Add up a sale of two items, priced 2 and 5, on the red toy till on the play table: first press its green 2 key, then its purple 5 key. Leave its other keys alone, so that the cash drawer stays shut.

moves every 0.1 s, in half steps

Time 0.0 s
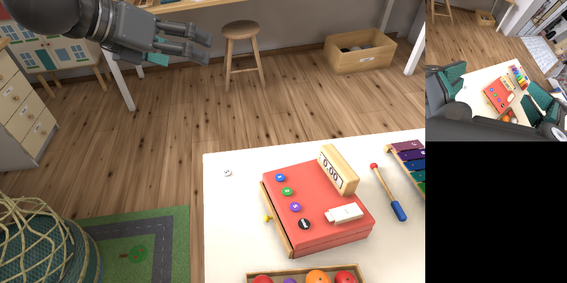C544 R478557366564563544572471437112e351447370

R500502500
R506510498503502500500
R515524494506508501500
R530544491510514503500
R542560487512518504500
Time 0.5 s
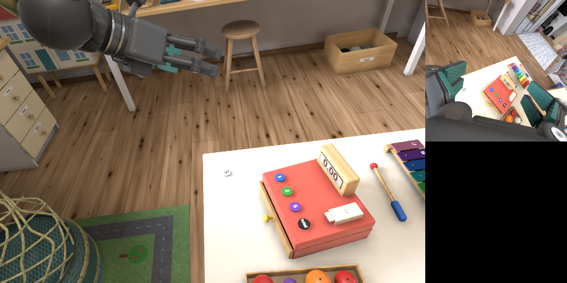C544 R483563364566561543567476430112e356450370

R551572481515522504500
R554580479516524506500e576542493
R557584479518526504500e579548493
R557586479518526504500e578554496
R555586481518526504500e575558498
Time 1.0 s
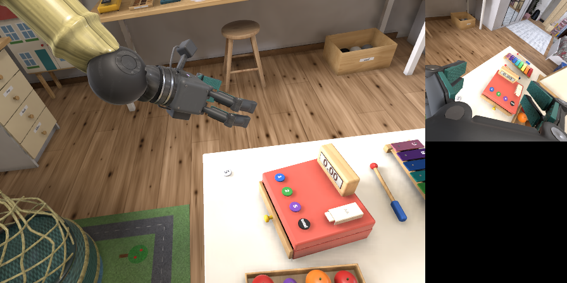C544 R498585359572559537550492414112e378463368

R553588482518526504500e572562501
R553588482518528504500e568564499
R553588482518528504500
R551588481520526503500
R549588482520526503500
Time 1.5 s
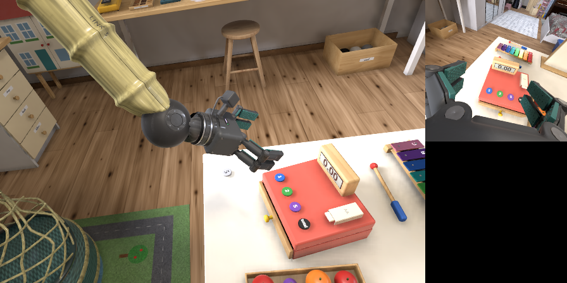C544 R513610354577557528527511404112e398481368

R549590482518526504500e556568489
R547592484519526506500
R542588483518526504500
R537582486515524504500
R529566492512518504500e531552492
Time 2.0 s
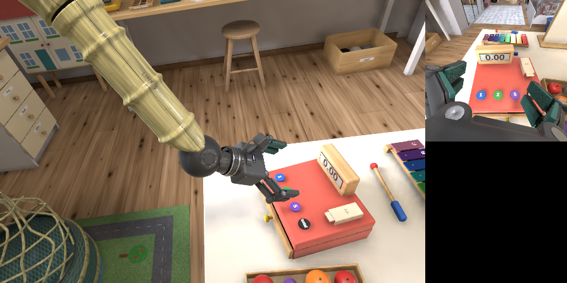C544 R525633349580557519503527404112e412502366

R521548492510514503500e522536489
R511530495506510501500e513522494
Re503506498
R498502501500500500500
hold
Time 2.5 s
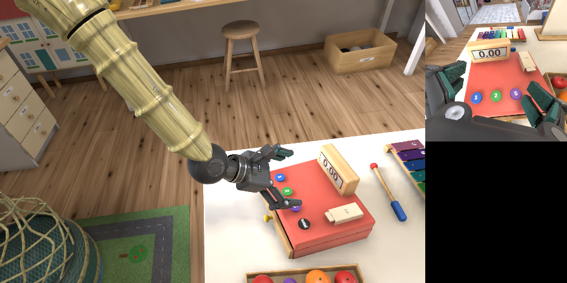C544 R528638348580557517498531405112e416508364

R500500500500500500460
R500504503500500500460
R497508502500500500460
R497510502500500500460
R498510501500500500460
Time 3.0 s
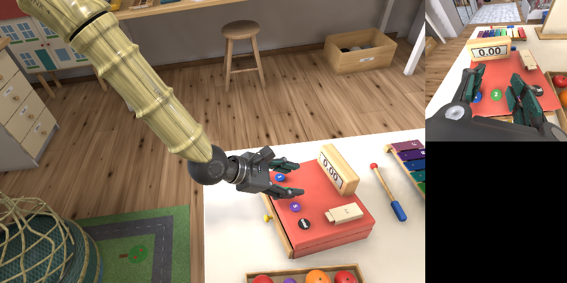C544 R527640349580557517498531405041e416509364

R498510501500500500460
R497510502500500500470
R498510504
R497510502
R498512501
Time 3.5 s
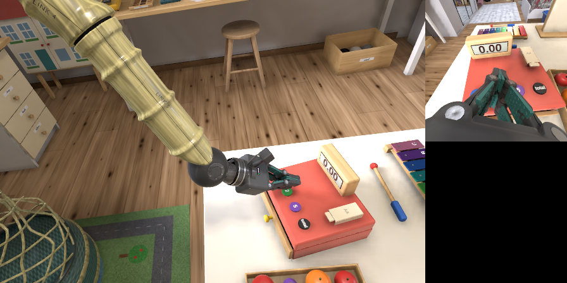C544 R527642349580557517498531405000e417511365

R500512500
R500512500
R498510501
R498510501
R500510500
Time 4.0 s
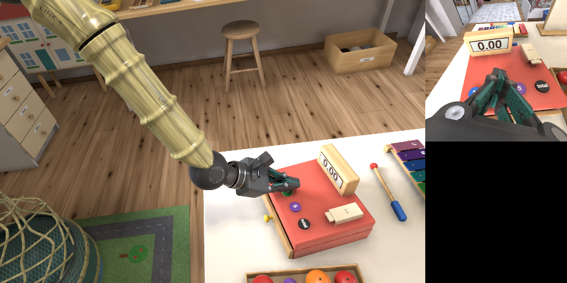C544 R527645349580557517498531405000e418514366

R499514498
R499514498
R500500500
hold
hold
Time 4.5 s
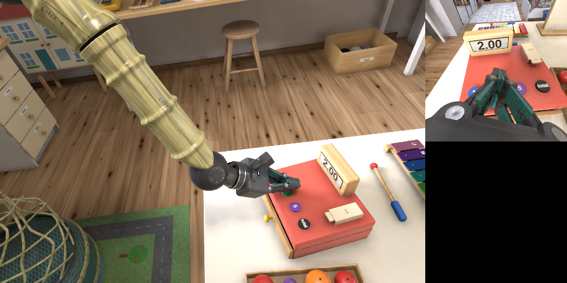C544 R527645349580557517498531405000e418514367

hold
hold
hold
R497486500
R499472496
R504470475
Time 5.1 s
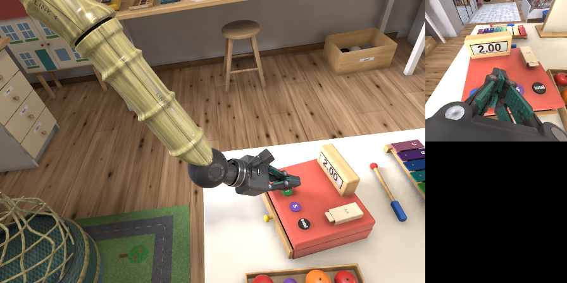C544 R527641348580557517498531405000e417511366

R509480454
R512502447e512494447
R512516455
R506514474
R501504492
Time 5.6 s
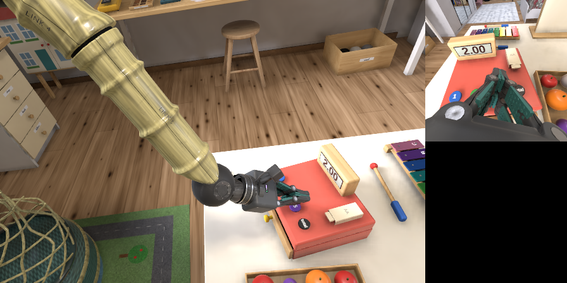C544 R530642338580558517498531405000e420511356

hold
hold
hold
hold
R498504501
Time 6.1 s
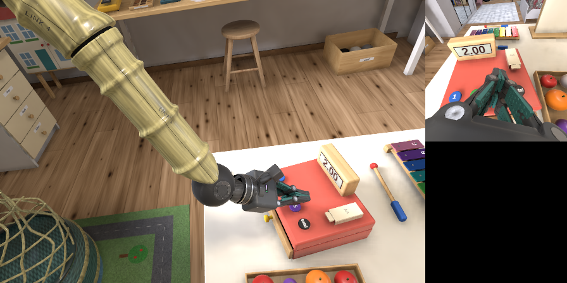C544 R530642337580558516498531405000e420511356

R497508500
R499510498
R500510500
R498512501
R498512501
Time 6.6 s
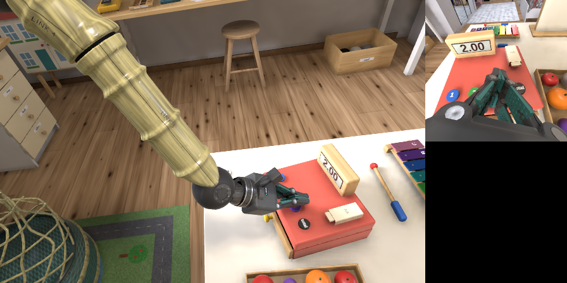C544 R530645337580558516498531405000e420514357

R500512500
R500512500
R500514500
R500500500
hold
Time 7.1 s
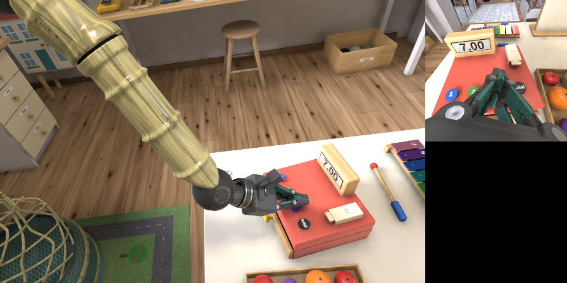C544 R530645337580557517498531405000e421515357

hold
hold
hold
hold
R500486500
R498470501
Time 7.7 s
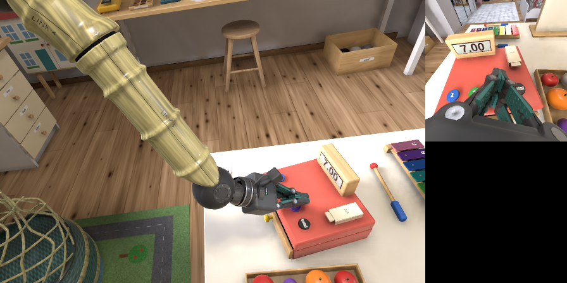C544 R530643337580557517498531405000e420513357

R490456500
R482454498e480450489
R486468498e486464490
hold
hold
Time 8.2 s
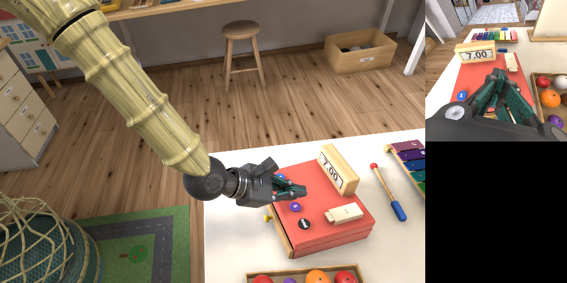C544 R527635337580558517498531405000e417505356

hold
R489486498500500500540
R478470496500500500540
R462454495500500500540
R448448493500500500540e463434497
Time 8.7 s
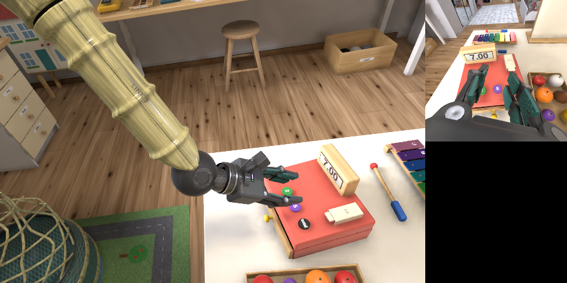C544 R521628336580558517498531405045e413499356

R440448488500500500540
R439454487500500500540
R449466490500500500534
R463478492
R479490495
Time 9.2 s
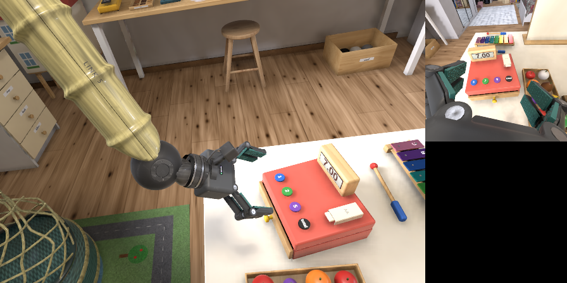C544 R508618333580557517498531405112e405486357

hold
hold
hold
hold
hold
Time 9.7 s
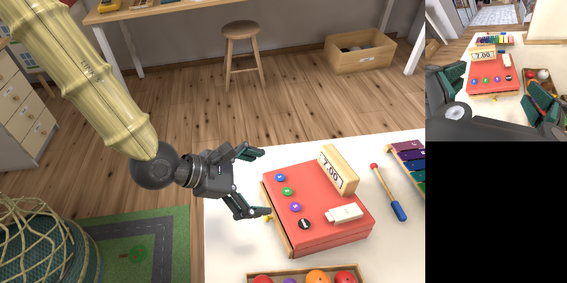C544 R508618333580557517498531405112e404485357

hold
R498502501
hold
hold
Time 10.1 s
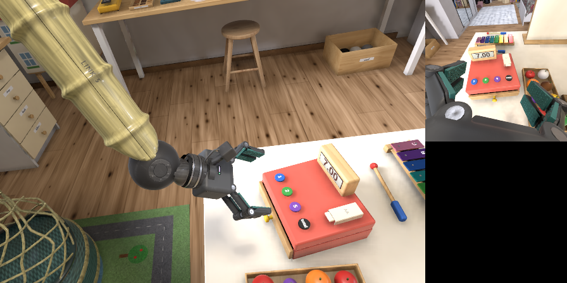C544 R507618333580558517498531405112e404485357

hold
hold
hold
hold
hold
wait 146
done
